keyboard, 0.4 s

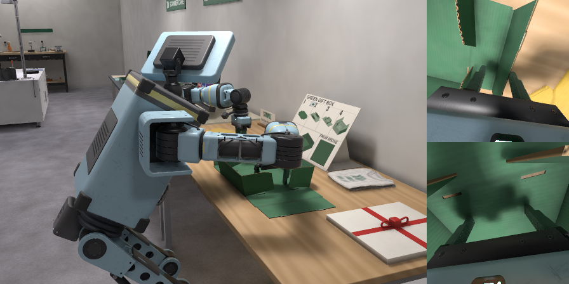R 216 588 1485, -4 99 13, -95 0 -31, 110. L 119 506 1772, 2 100 -5, -33 5 94, 51. Base. Camera 1404, 0 27 96, 100 1 0

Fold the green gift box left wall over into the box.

L> d3 r11 s9 x1
